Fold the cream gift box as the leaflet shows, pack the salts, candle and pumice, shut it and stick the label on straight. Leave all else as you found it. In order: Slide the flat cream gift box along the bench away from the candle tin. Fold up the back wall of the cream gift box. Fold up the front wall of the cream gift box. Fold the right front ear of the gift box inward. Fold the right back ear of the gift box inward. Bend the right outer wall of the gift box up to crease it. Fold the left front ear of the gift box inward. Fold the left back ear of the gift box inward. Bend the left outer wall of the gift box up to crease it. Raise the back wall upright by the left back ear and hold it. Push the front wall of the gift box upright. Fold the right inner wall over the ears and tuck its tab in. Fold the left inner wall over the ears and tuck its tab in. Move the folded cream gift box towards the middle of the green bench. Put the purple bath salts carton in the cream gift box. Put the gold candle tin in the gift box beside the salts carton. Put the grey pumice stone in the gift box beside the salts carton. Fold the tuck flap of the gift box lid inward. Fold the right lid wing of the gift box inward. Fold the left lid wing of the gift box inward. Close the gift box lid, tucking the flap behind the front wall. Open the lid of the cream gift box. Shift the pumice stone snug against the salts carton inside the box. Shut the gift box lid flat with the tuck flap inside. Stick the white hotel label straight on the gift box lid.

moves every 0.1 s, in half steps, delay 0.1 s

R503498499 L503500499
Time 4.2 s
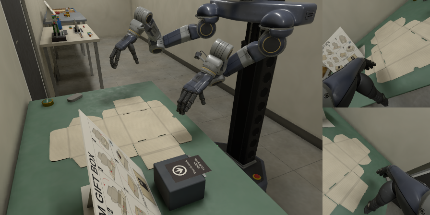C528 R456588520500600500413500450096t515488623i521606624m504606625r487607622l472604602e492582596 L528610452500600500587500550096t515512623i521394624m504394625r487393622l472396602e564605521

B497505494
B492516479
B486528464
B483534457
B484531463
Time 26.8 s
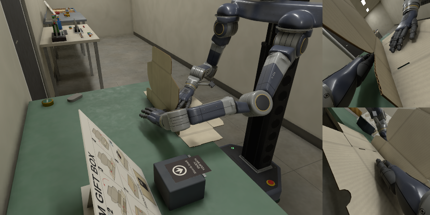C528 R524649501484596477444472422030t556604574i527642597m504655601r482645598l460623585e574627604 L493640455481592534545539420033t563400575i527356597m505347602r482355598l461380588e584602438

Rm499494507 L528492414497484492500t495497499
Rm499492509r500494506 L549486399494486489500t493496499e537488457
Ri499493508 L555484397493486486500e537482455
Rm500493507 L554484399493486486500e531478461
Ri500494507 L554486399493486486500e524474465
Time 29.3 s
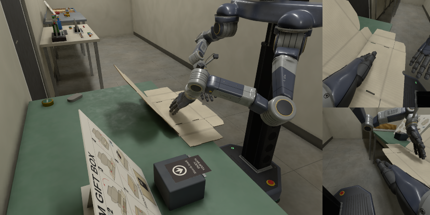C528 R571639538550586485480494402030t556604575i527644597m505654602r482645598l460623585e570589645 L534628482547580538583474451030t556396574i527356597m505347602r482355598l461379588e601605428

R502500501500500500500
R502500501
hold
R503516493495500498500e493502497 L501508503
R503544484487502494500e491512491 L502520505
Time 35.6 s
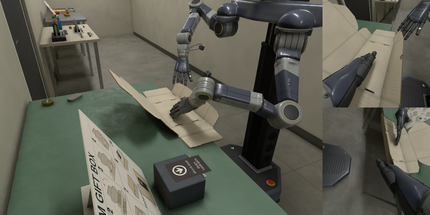C528 R529628565504597525484525405030t556604575i527644597m504653602r484645599l460623585e553539643 L535634480539583539585484451030t556396574i527356597m504346602r482354596l460378586e609610430

R443472466507484499500r499497503e442518472 Lr488530521l499500500
R446474458507476499500r498501498e438532468
R452478450507472499500r499500499
R462482443508472497500m499502498r500504494 Lr489530522l499500499
R477484435510476487500m499502497
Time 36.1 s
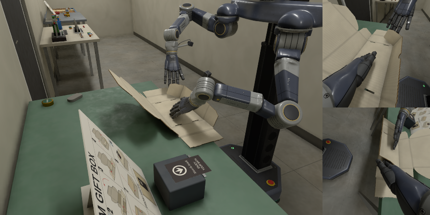C528 R515622555500595531503531405029t556604575i527644597m505652604r482640603l460623585e539544635 L535634480538583540586484451030t556396574i527356597m504346602r482354596l460378586e609610430

R496486430514488478500i500499500m499502497 Ll499499499
R522488435519502473500i500500499m500500499e438492413
R542492444520514474500i500502498e454488422
R554498458521524477500i501502498m500500501e469488438 Lr488530522
R542492475517524481500i501502497e482492461
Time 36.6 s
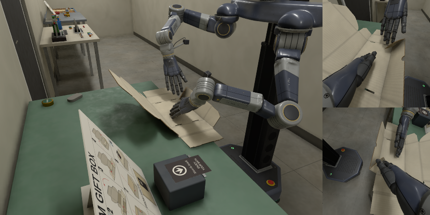C528 R520619540519587545512544411030t556604575i526643598m504653601r483642602l460623585e522543614 L535634479539583540585484451030t556396574i527356597m504346602r483354596l460377585e609610431

R490466498502506496500i501502497e502488496
R440448521487490510500i501502498e517506536
R422458551477486516500i501500500e533528569
R421480570471486520500i500499502
R421502574467488520500 Lr488531522l500501501
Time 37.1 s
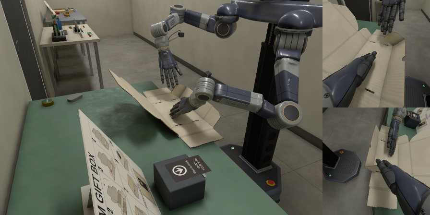C528 R511610545517591539511537408031t556604575i527644596m504654602r483642601l460623585e523544617 L535634479539583540585484451030t556396574i527356597m504346602r482354596l459377585e609610430

R419518569466492518500
R414532556468496512500i500500499e530566540
R411544543472496509500i500501498e515564515 Ll501501501
R408550533472498509500e500568496
R411552524473498507500i500501498e487566479
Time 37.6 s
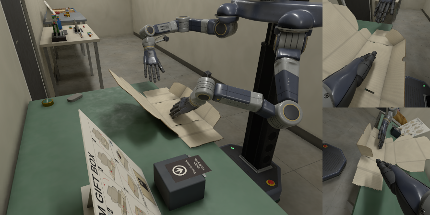C528 R486618560504599510514509401030t556604575i527643598m504654602r483642601l460623585e534560632 L535634480539583540586484451030t556396574i527356597m504346602r482354596l460377585e609610430

R414560505476496505500e473562457
R420568484479496502500e459556436
R428572465483496499500e450546416
R440568449487494501500e450536405
R464556425493492501500e457526404 Ll500499500
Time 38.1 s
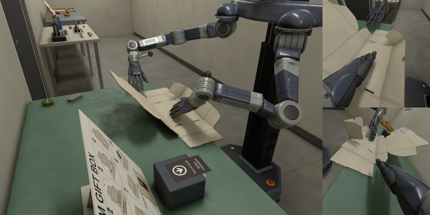C528 R464636556503599488517488402029t556604575i527641600m504654602r483642601l460623585e526577618 L535634480538583540586484451030t556396574i527356597m504346602r482354596l461378586e609610431

R485538416497492501500e469518418
R495516447e486510454
R498502484e497500488 Ll499500499
Ll499499499
hold
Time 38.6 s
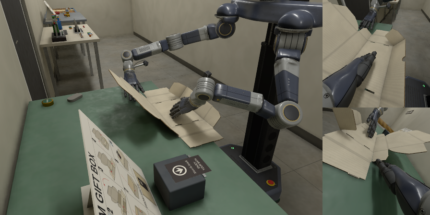C528 R461643543503599486521485403029t556604575i526641600m504654602r483642601l460623585e519581602 L535634480538583540586484451030t556396574i527356597m504346602r482354596l460377585e609610431

Ll500501500
R503498499 Ll500501500
R517488506502500501500 Ll500501501
R538472513506502501500
R553462515508504501500
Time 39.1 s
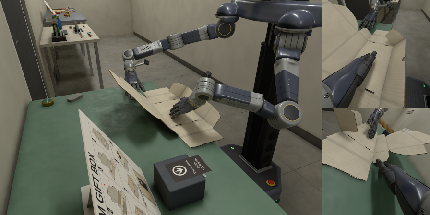C528 R463642544503599487521487403029t556604575i526641600m504654602r483642601l460623585e520581604 L535634479539583540586484451030t556396574i527356597m504346602r482354596l460377585e609610431

R556460512510506502500i501502497e531478569
R557460504510508502500i501503496e529472561
R562462495508510501500e527472552
R561466486509512500500i501504495
R561468477509514500500i502504494
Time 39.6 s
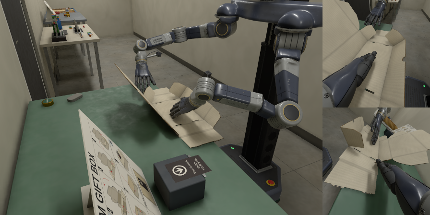C528 R480630546500600497511497401029t556604575i525641601m504654602r483642601l460623585e529573625 L535634480539583540586484451030t556396574i527356597m504346602r482354597l460377585e609610431

R558472469511518500500i502504493
R557474462513520499500i502504493e497450507
R553478456516522498500i502503493e482440487
R550484448521522498500i501502497m502501498e471436472
R543490443521526496500i500499500e461436450
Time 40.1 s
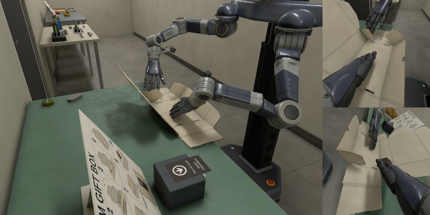C528 R493625538501600510494510401030t556604575i527644596m503653603r483642601l460623585e529562627 L535634480539583540586484451030t556396574i527356597m504346602r482354596l460377585e609610431

R535496437522530495500
R523506434522534495500 Ll501500500
R514514434522536495500m501500500
R519492471511518496500
R532456525495492502500e523476541
